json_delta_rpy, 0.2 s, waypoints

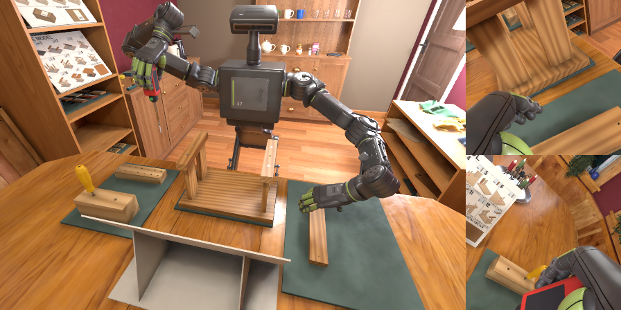R 397 -266 1181, 5 -17 -98, 98 -16 7, 35, tips 2 20 123, 21 67 125, 5 72 126, -13 77 122, -28 78 109. L 473 318 842, -28 2 -96, 3 100 1, 96, tips 15 12 123, 21 -106 124, 4 -106 126, -12 -106 121, -27 -101 104. Base. Camera 1055 164 1397, -81 -20 -56, -24 97 0

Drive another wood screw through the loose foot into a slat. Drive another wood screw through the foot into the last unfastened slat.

{"right": {"position": {"x": -7.8, "y": 45.5, "z": 16.1}, "rotation": {"roll": 0.0, "pitch": 0.1, "yaw": 6.0}, "grip": 0.21, "thumb": {"thumb_x": 3.6, "thumb_y": 30.9, "thumb_z": -8.9}, "index": {"index_x": -0.6, "index_y": -13.4, "index_z": -4.2}, "middle": {"middle_x": 0.4, "middle_y": -9.1, "middle_z": -3.1}, "ring": {"ring_x": 0.3, "ring_y": -3.4, "ring_z": -0.1}, "little": {"little_x": 0.7, "little_y": 0.4, "little_z": 0.0}}, "left": {"position": {"x": 0.0, "y": 0.0, "z": 0.5}, "thumb": {"thumb_x": -0.1, "thumb_y": 0.2, "thumb_z": 0.4}, "index": {"index_x": 0.1, "index_y": -0.2, "index_z": 0.4}, "middle": {"middle_x": -0.1, "middle_y": -0.2, "middle_z": 0.0}, "ring": {"ring_x": 0.0, "ring_y": -0.2, "ring_z": -0.1}, "little": {"little_x": -0.7, "little_y": -2.8, "little_z": -1.7}}}
